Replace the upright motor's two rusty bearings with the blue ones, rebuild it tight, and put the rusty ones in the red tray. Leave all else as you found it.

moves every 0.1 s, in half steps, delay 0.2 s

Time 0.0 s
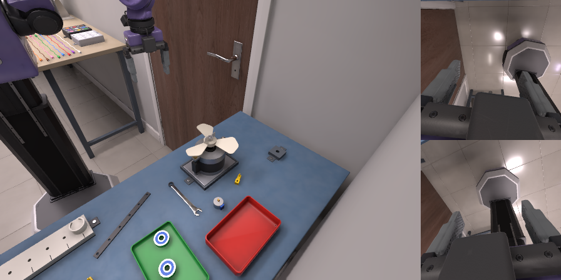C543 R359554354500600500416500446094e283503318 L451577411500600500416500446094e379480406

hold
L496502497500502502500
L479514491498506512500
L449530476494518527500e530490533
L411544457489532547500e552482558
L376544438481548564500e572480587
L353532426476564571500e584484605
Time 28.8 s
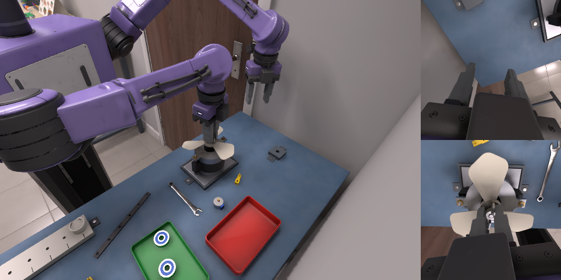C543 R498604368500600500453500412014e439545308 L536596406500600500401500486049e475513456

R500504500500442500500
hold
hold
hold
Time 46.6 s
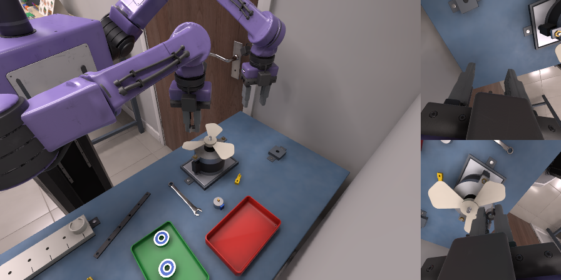C543 R483594366500600500400500507014e435542296 L531596400500600500403500476049e473510452

R378630480e474582442 L385502374500436500500e459454403
R395640485 L390510379500438500500
R423638489 L401520391500444502500
R449626493 L420532412498454502500
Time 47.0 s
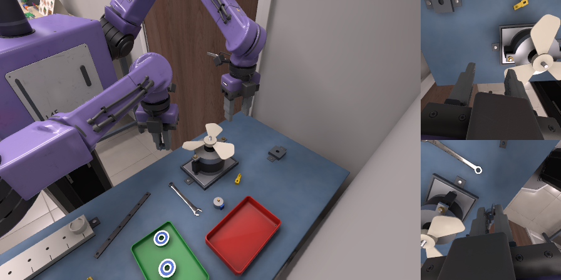C543 R463609362500600500400500507014e431551284 L515595382501600500415501448049e468502439

R472600498500500500500 L448548442498470502500
R486572500 L474558470
R496542501 L489560490
L498550498500498500500
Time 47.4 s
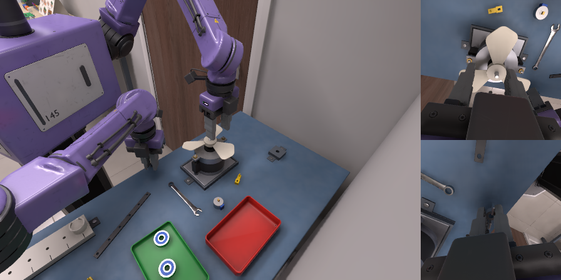C543 R453628360499600500400499507014e429562281 L502598367500600500431500428049e463498426

L498534500
hold
hold
hold
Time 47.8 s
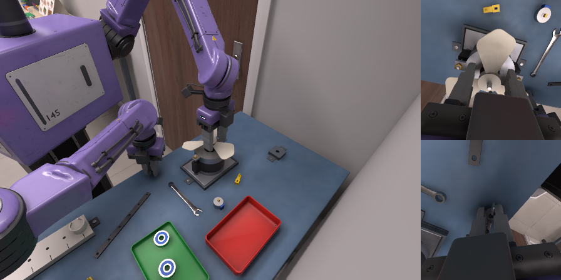C543 R452634361500600500400500507014e429564281 L501606366500600500433500426049e464501422

hold
R500500500500500500521 L500500500500500500481
hold
hold
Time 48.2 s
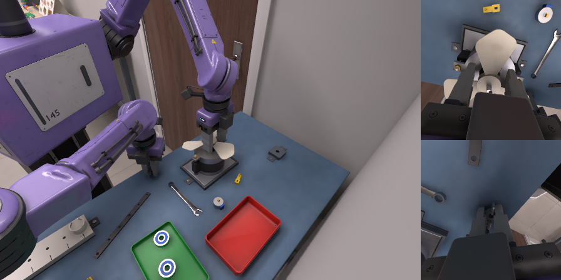C543 R452634361500600500400500507014e429565281 L501607366500600500433500426049e465501421

hold
L500498500
L500476500
L500448500
L500418500
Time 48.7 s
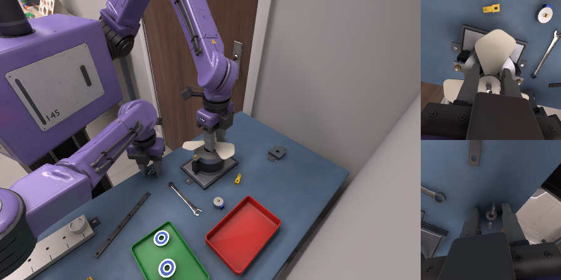C543 R452634361500600500400500507035e429565281 L501607366500600500433500426035e465501421

L500400502
R498476502 L509414522e477478547
R500444500 L523442548500502500500
R516414502500522500500 L541486583
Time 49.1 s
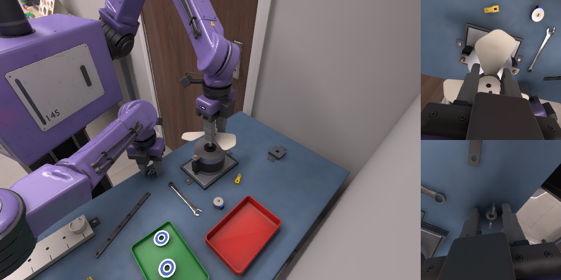C543 R452634361500600500400500507035e429565281 L501596366501600500433500426035e462498424

R541396508500554500500 L556524613500504500500
R573396513500590500500 L566558631500506500500
R604398519500616500500e530476543 L569580637500506500500
R630410523500632502500e538482562 L566600633500506500500
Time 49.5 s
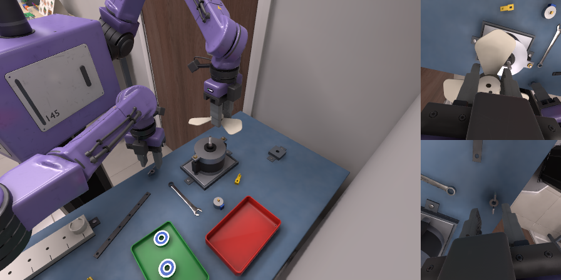C543 R455622361500600500402500520035e429560281 L507593377501600500432500426035e461497433

R646418525500638502500e541486577 L561612624502506500500e534530543
R654434524500640502500 L550622602502506500500e557558541
R656448525498640500500 L538624576502506500500
R640474522498628500500 L523610548
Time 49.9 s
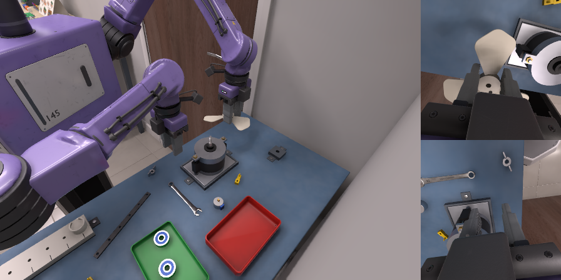C543 R473609364499600500434499575035e433557288 L517607396500600499430499429035e467502443

R618502519498610498500 L512590526
R581530512498578498500 L505570511
R546554505500548498500 L500558502
R520554501500522498500 L498552500
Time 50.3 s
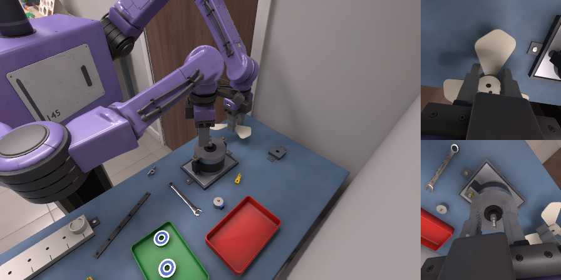C543 R494604368498600500492500600035e439555303 L521624404499600500428500430035e475510446

L498548498
R502520500 L500538500
hold
hold
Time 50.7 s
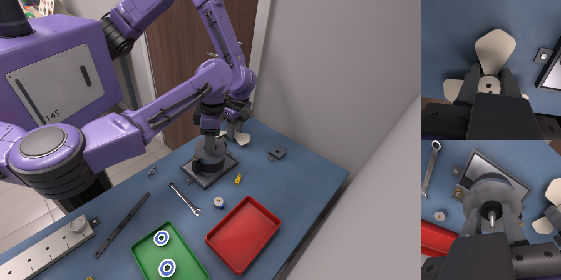C543 R498611368499600500507500600035e440560307 L520632404500600500428500430035e479514443

L498504500
hold
hold
R500500500500500500464 L500500500500500500514
hold
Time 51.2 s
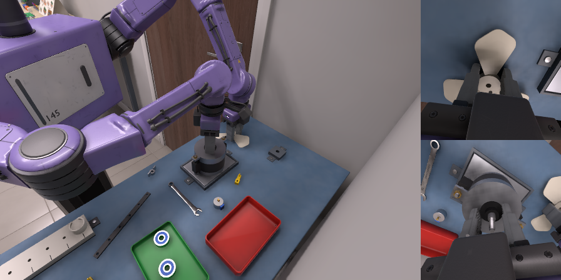C543 R498612368500600500506500600035e440560307 L520634404500600500428500430035e480516442

hold
hold
hold
R500484500 L498480500
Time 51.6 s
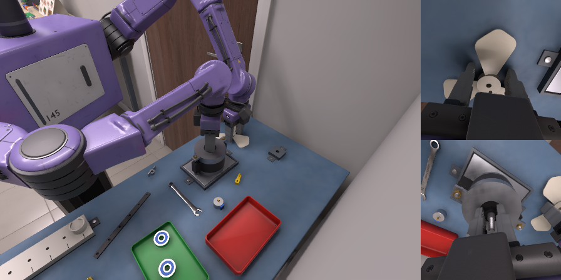C543 R498612368500600500506500600020e440560307 L520634404500600500428500430049e480516442

R500460500 L498454500500502500500
R500434500 L499434496500532500500
R500416500 L495428491500574500500e480486556
R498410500 L492432483500616500500
R500410500 L489440476500642500500
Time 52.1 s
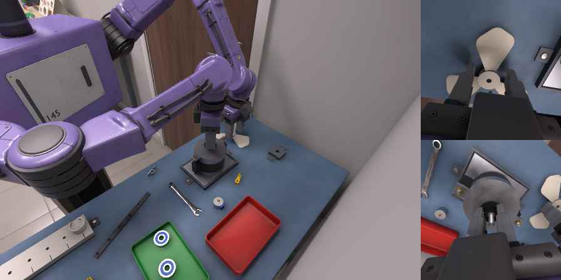C543 R498608368499600500506500600020e440558307 L520629404500600500427500432049e478513443

R484430484500484500500 L486446470500652500500
R464460458500462500500 L483450463500656500500e503526549
R436500428500434500500 L480452459500656500500e506530541
R413532403500412500500 L479454452500656498500e510532532
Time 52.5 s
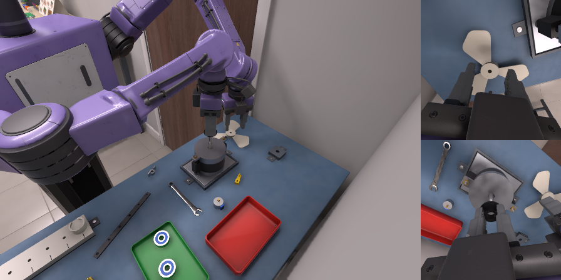C543 R498595368500600500506500600020e440550308 L519620401500600500401500487049e476514452

R399560388500398500500 L479458450500656498500
R392576383500390502500 L477460450500658500500
R390588383500386502500 L477464450500658500500
R391596385500384502500 L475466448500658500500
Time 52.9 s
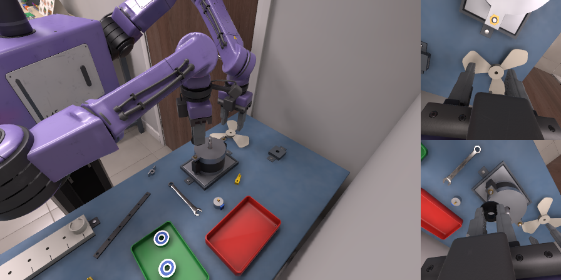C543 R488597357501600500469500595020e435551291 L516613395500600500421500562049e477518458

R395606390500384502500e401536389 L475470446500658500500e519530497
R402616397500384502500e399538405 L473474446500656500500e522532491
R416620413500392502500 L475484446500654500500e524536489
R435618434500402502500 L477496450500646500500
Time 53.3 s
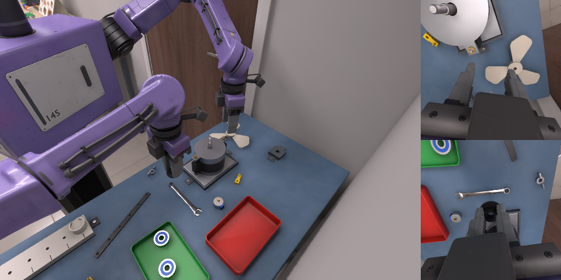C543 R472610340501600500422501563020e422555272 L513608387500600500490500599049e480522458

R456602457500428502500 L483518463498616500500
R475582476500454500500 L489542476498574502500
R489554490500478500500 L495546489
R496530497
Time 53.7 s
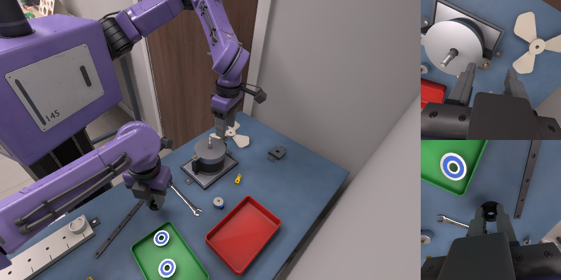C543 R462627328500600500401500516020e410560263 L509606380500600500560499580049e483527456

L498518500500504500500
hold
hold
L500500500
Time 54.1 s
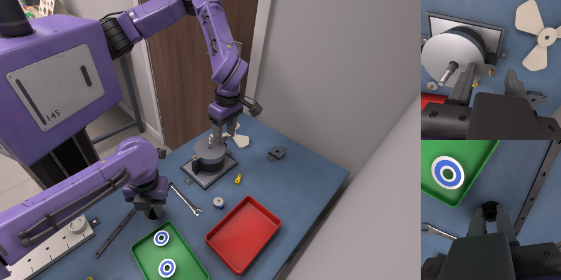C543 R460634327500600500400500506020e409562262 L508612378500600500572500569049e485530454

R500502500500500500515 L502500500500500500460
L502500500500500500460
L500500500500500500460
L500500500500500500487
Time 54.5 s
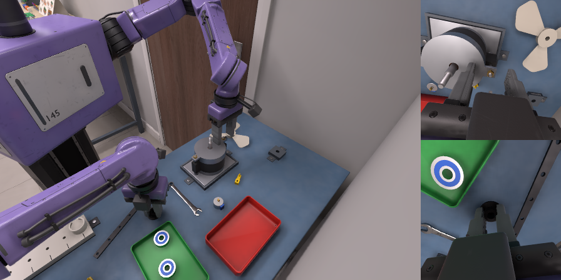C543 R460634327500600500400500506020e409562262 L508612378500600500572500569043e485530454

R500498500 L500500500500498500500
R500470500 L500500500500464500500
R500432500 L500500500500416500500
R504398501500466500500 L500500500500370500500e488464482
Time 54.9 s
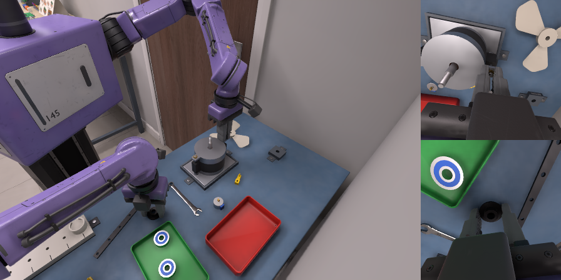C543 R460634327500600500400500506035e409562262 L508612378500600500572500569009e485530454

R506384503500418500500 L500500500500344500500
R509382505500372500500e503422507 L500500500500332500500
R513384510500344500500e505420511 L500500500500328500500
R515392510500344500500e506426515 L500500500500326500500
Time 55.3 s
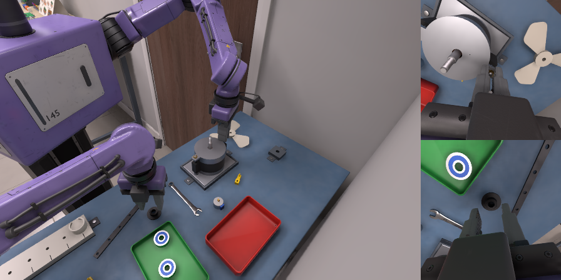C543 R460623327500600500400500495035e409556262 L508612378500600500531500595009e484526452

R515404510500356502500 L500500500500326500500
R513430508500392502500 L500500500500324500500
R507458505500432502500 L500500500502324500500e465442446
R504480503 L500500500502324502500
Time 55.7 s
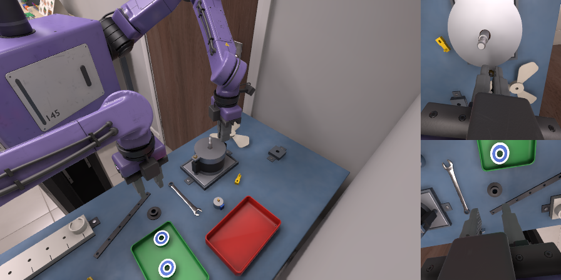C543 R462606328500600500431500427035e409545263 L508612378500600499447501585009e480518447

L498500500502326502500
L498500500500326500500
L498500500500326500500
L498500500500324500500e452458426
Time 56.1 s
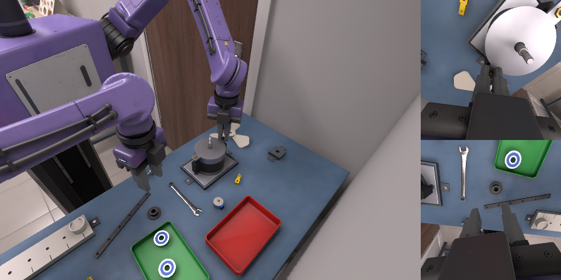C543 R463601329500600500455499411035e410541264 L508612378500600500401500512009e475509439

L498500500500324500500
L498500500500326500500
L498500500500326500500
L498498500500326500500
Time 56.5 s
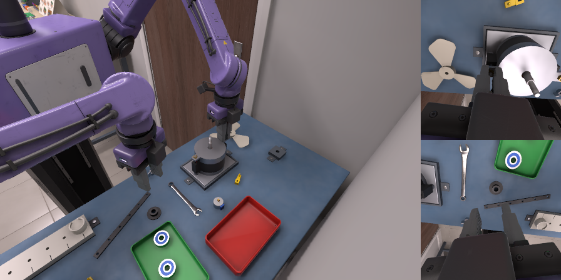C543 R463601329499600500456499410035e410540265 L508612378500600499428500431009e468502428

L498498500500326500500
L498498500500326502500e454494427
L498498500500326502500
L498498500500326500500
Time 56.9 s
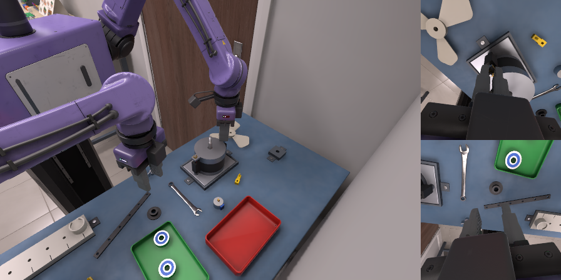C543 R463601329499600500456499410035e410541265 L508612378500600499508499400009e460499417

L498498500500326500500e462506440
L498498500502326500500e474506458
L500498500502326500500e487504478
L500498500500360500500
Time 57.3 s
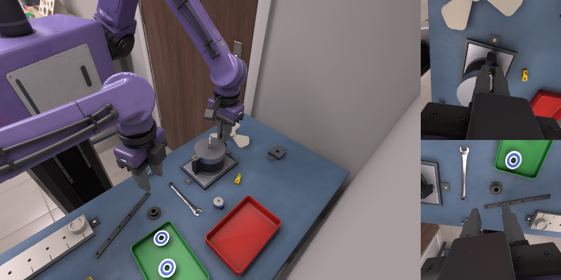C543 R463601329499600500456499410035e410541265 L508612378500600499582499443009e454499406

L500498500500408500500
hold
hold
hold
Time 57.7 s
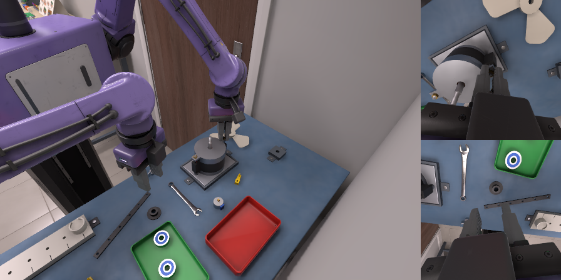C543 R463601329500600500456499410035e410541265 L508612378500600500599500516009e452500403

hold
L500498500500500500511
hold
hold
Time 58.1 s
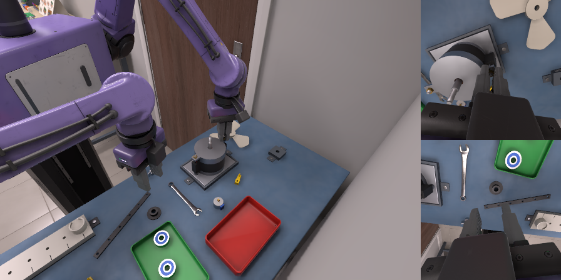C543 R463601329500600500456499410035e410541265 L508612378500600500597500524009e452500403

L498500500
L498502500500502500500
L498498500500536500500
L498494500500584500500e521492539
L500492500500628500500
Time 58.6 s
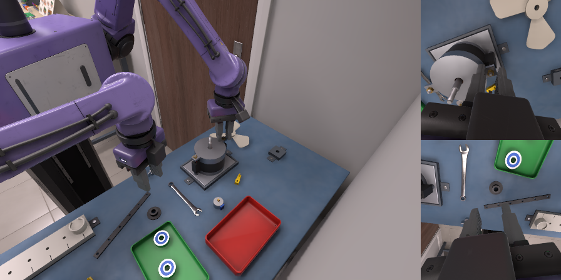C543 R463601329500600500456500410035e410541265 L508612378500600500597500523020e452500403

L500494500500656500500
L502496500500668500500
L500498500500672500500e549504578
L500498500500674500500
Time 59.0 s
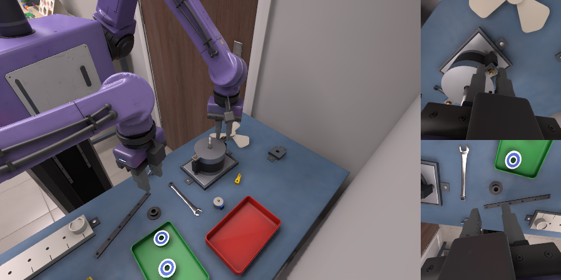C543 R463601329500600500456500410035e410541265 L508611378500600500597500474020e455499409

L500498500500674500500
L502500502500674500500
L502500502500674500500e551528580
L502500500500674500500
